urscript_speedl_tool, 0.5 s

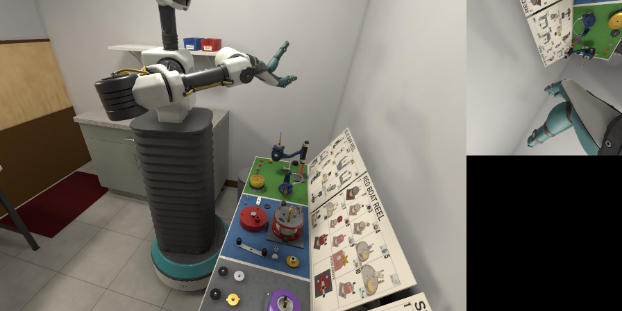R 189 102 787, 76 -44 48, 38 90 21, 96, tips 15 -12 123, 21 106 124, 4 106 125, -13 107 122, -28 104 102. Base. Camera 712, 1 51 86, 100 -2 0

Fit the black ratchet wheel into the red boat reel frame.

speedl(in_tool([0.128, -0.012, -0.027, 0.84, 0.78, 1.05]), a=5)
rq_move(0)
set_thumb([0.000, 0.000, 0.000])
set_index([0.000, 0.000, 0.000])
set_middle([0.000, 0.000, 0.000])
set_ring([0.000, 0.000, 0.000])
set_little([0.000, 0.000, 0.000])
set_base([0.000, 0.000, 0.000])
